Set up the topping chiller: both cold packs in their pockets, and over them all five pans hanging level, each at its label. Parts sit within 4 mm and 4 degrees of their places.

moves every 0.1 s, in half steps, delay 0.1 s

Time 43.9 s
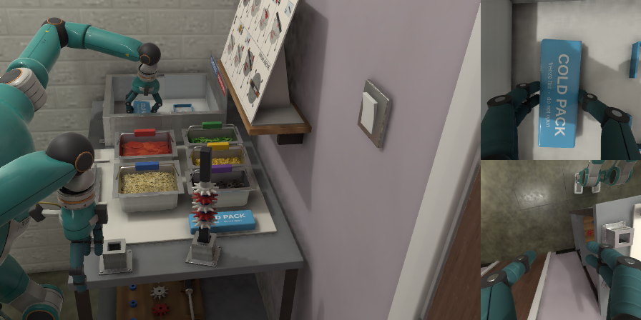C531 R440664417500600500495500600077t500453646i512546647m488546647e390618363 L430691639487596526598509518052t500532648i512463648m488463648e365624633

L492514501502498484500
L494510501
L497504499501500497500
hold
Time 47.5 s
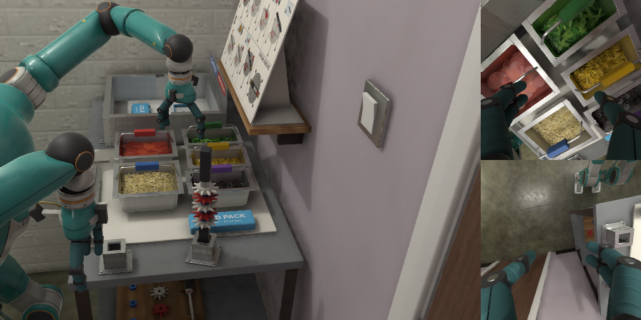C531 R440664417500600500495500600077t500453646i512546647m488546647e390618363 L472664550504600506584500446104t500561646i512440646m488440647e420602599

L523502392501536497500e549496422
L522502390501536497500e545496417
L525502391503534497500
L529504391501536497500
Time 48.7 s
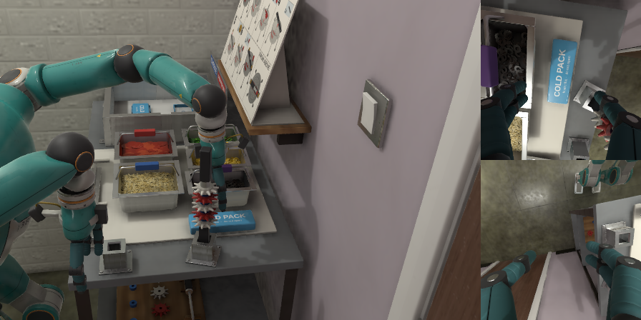C531 R440664417500600500495500600077t500453646i512546647m488546647e391618363 L498672491510599503524501403104t500561646i512440646m488440647e441615544

L517506495499504498500
hold
L503500501500500500500
hold
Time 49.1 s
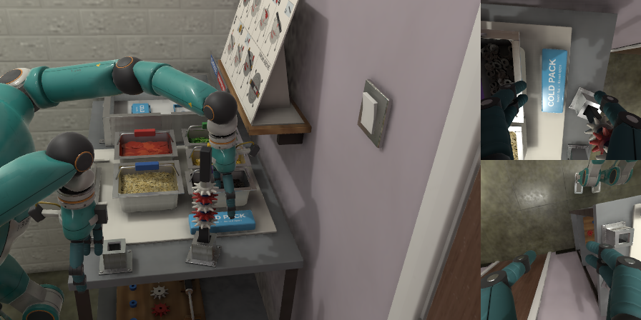C531 R440664417500600500495500600077t500453646i512546647m488546647e391618363 L503674489510599502519500402104t500561646i512440646m488440647e441619539

hold
hold
hold
hold
L500518500499502498500
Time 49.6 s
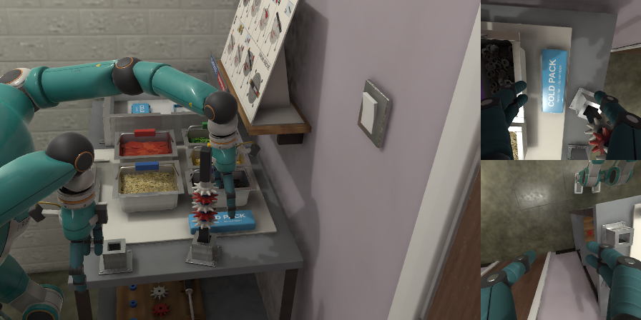C531 R440664417500600500495500600077t500453646i512546647m488546647e391618363 L503674489510599502519500402104t500561646i512440646m488440647e441619538

L500540500500502496500
L502562499502502495500
L502570499500502496500
L499566498
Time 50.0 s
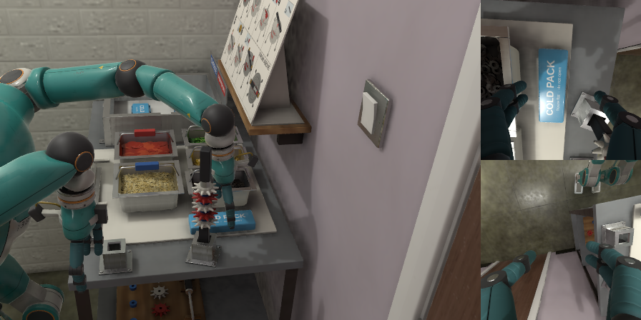C531 R440664417500600500495500600077t500453646i512546647m488546647e390618363 L503685489513599502517500402104t500561646i512440646m488440647e443623541

L500552500499500498500
L500534500
L500520500
L500508500
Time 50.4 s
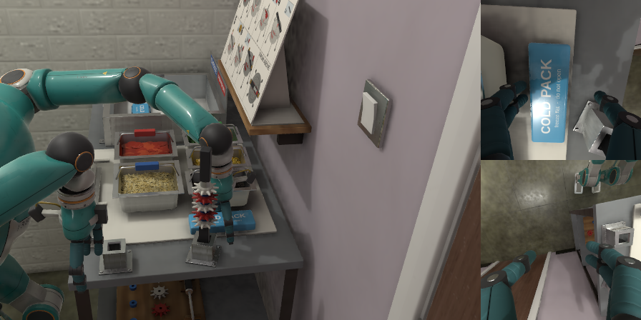C531 R440664417500600500495500600077t500453646i512546647m488546647e390618363 L503693489514599502517500402104t500561646i512440646m488440647e444627543

hold
hold
Lt500490500i500509500m500509500
Lt500474502i500524502m500524502
Lt500470502m500523502
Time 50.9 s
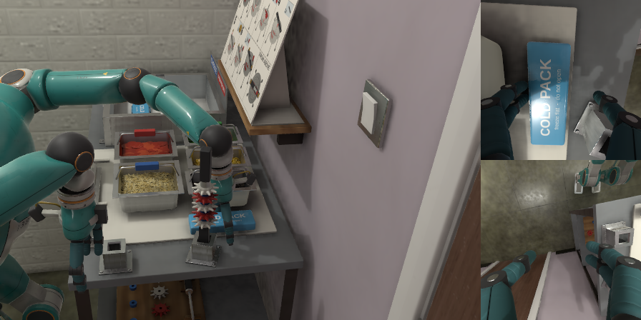C531 R440664417500600500495500600077t500453646i512546647m488546647e391618363 L503694489514599502517500402087t500552647i512448647m488448647e444627543

Lt500470498i500524499m500524499
Lt500472496i500523497m500524497
Lt500472494i500523496m500523496
Lt500470491i500523496m500523496
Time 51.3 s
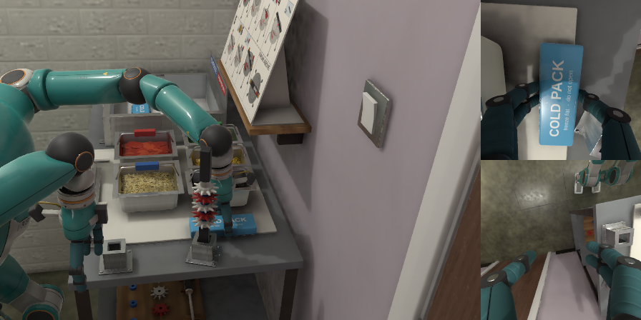C531 R440664417500600500495500600077t500453646i512546647m488546647e391618363 L503693489514599502517499402052t500532648i512463648m488463648e444627543

Lt500467488i500523495
Lm500524495
Lt500469489i500524495
hold
hold
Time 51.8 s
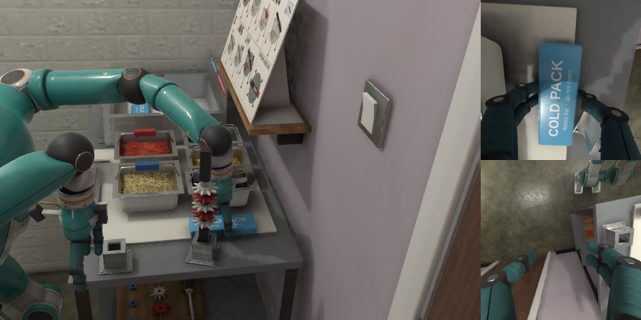C531 R440664417500600500495500600077t500453646i512546647m488546647e391618363 L503693489514599502517499402052t500530648i512462648m488461648e444627543

L496482502502498499500
L490460507502496499500e495466509
L477434517500490500500
L460420528500484500500
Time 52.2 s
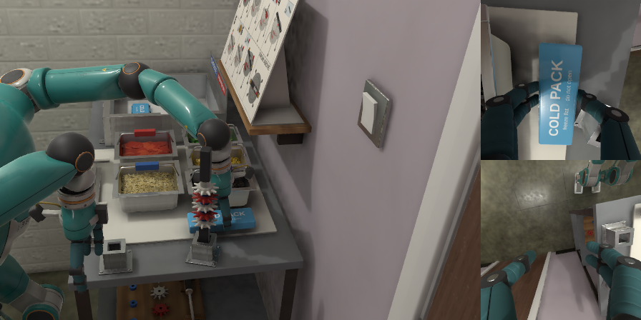C531 R440664417500600500495500600077t500453646i512546647m488546647e390618363 L501686491514599503521500402052t500530648i512462648m488462648e443621546

L451412532501480497500
L448410536501478497500
L447412538502476499500
L448418547502476499500
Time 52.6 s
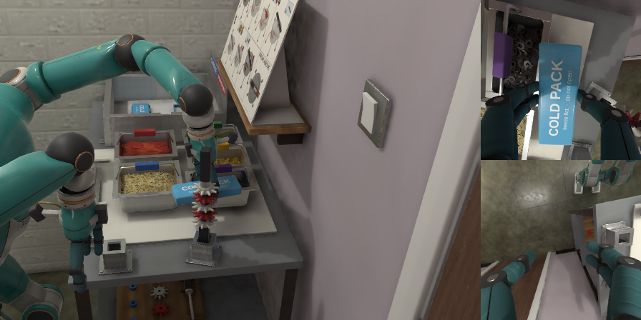C531 R440664417500600500495500600077t500453646i512546647m488546647e390618363 L491669497516599505534500406052t500530648i512462648m488462648e440610555

L453432562502474499500
L458448579500470500500e467456569
L466472593500468500500e466468576
L474490601501468502500
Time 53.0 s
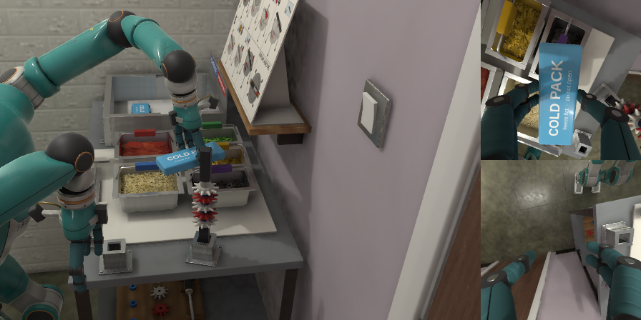C531 R440664417500600500495500600077t500453646i512546647m488546647e390618363 L482656512515598509553499415052t500530648i512462648m488462648e433599568

L478500604501468502500
L480504605501468502500
L478504605501468502500
L478506605501468502500e458504573
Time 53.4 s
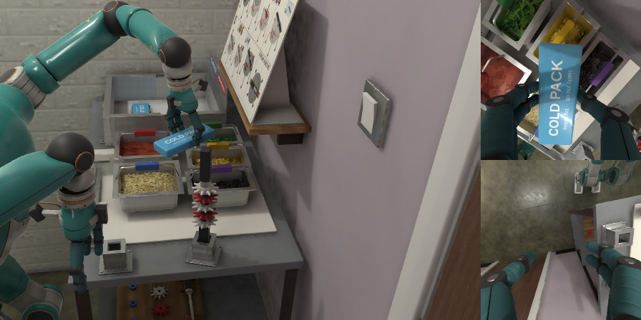C531 R440664417500600500495500600077t500453646i512546647m488546647e390618363 L476657537512599512574500433052t500530648i512462648m488462648e423598590

L480506605500468500500e454504570
L480504605500468500500e454510566
L480504605503468501500e453514562
L479506607503468501500e451516558
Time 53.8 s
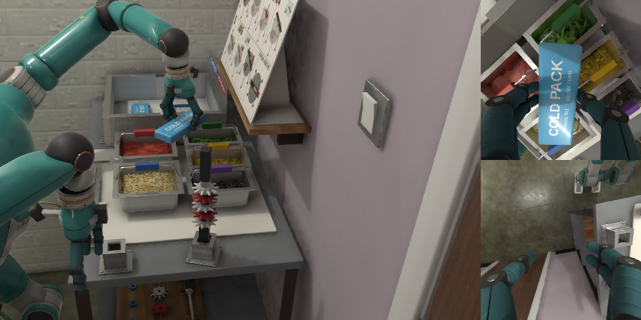C531 R440664417500600500495500600077t500453646i512546647m488546647e390618363 L472658558509599514586499450052t500530648i512462648m488462648e416599602

L479504603500468500500
L479504603500468500500
L480506605501468502500
L480506605501468502500
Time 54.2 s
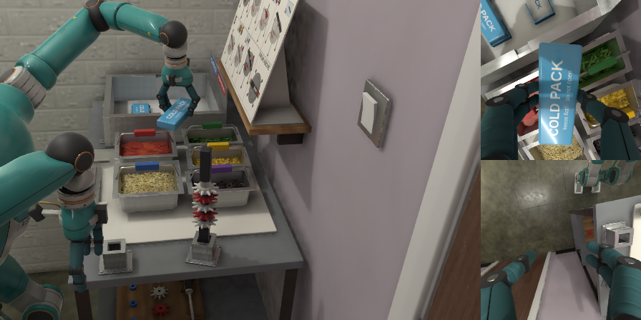C531 R440664417500600500495500600077t500453646i512546647m488546647e390618363 L467659583505599517597500475052t500530648i512462648m488462648e402605616

L480504605500468500500
L480504605500468500500e454516531
L482504604501470502500
L481504606501468502500
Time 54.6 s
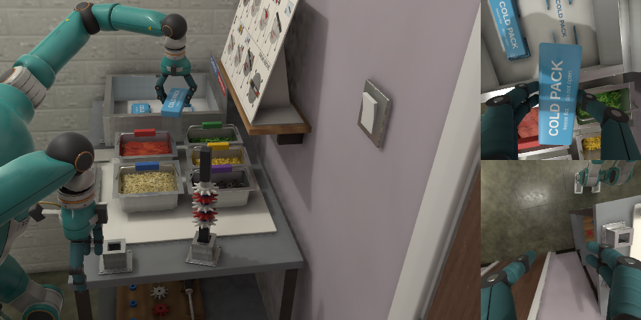C531 R440664417500600500495500600077t500453646i512546647m488546647e390618363 L462660606500599517600500498052t500530648i512462648m488462648e392609624

L481508606502468499500
L481512602502472499500
L481530596500478500500
L485550585497488499500
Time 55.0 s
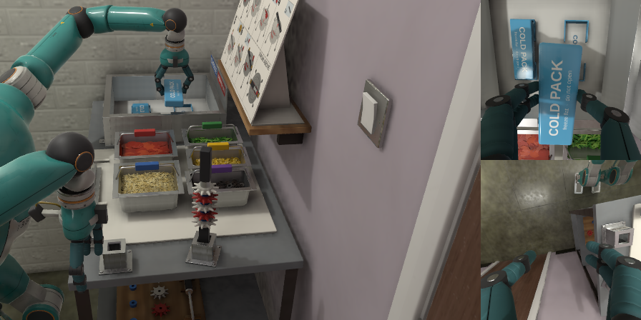C531 R440664418500600500495500600077t500453646i512546647m488546647e390618363 L458663626497599517599500517052t500530648i512462648m488462648e387613627

L488568577497496499500
L489574566497500499500
L490566552497502499500
L494548537497502499500
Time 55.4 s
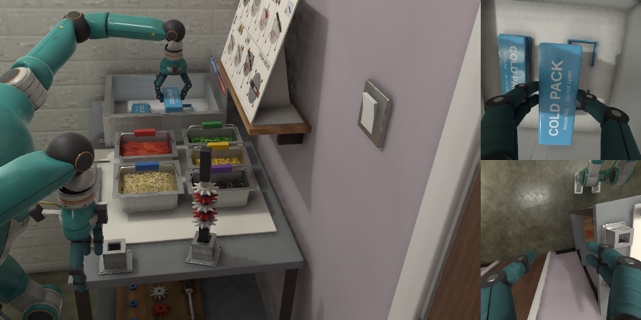C531 R440664418500600500495500600077t500453646i512546647m488546647e390618363 L455679643497599514598500520052t500530648i512462648m488462648e382619630

L497528523
L498514512
hold
hold
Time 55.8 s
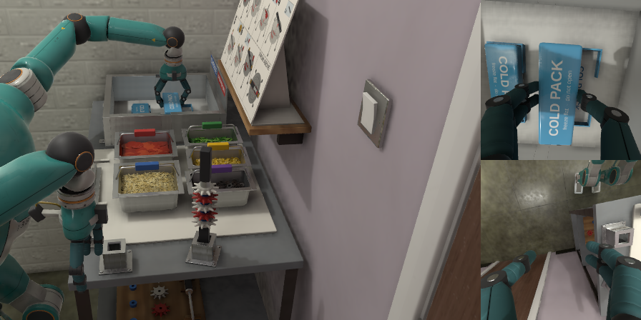C531 R440664417500600500495500600077t500453646i512546647m488546647e390618363 L455683646497599514598500520052t500530648i512462648m488462648e382619630

L500498500
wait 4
L512500502502500495500
L524502505504500489500
L536504508508502483500
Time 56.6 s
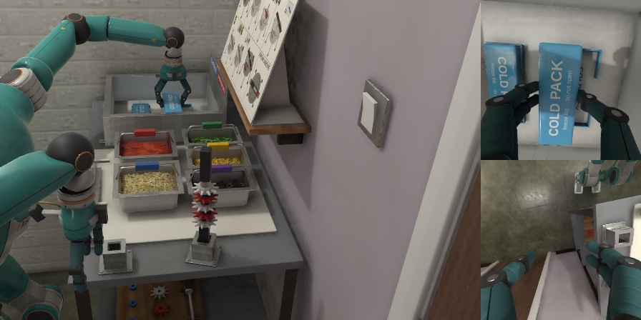C531 R440664417500600500495500600077t500453646i512546647m488546647e391618363 L456683647499599514598499520052t500530648i512462648m488462648e382619630

L543504509511502480500
L535510506508500483500
L524516505506500489500
L511520504
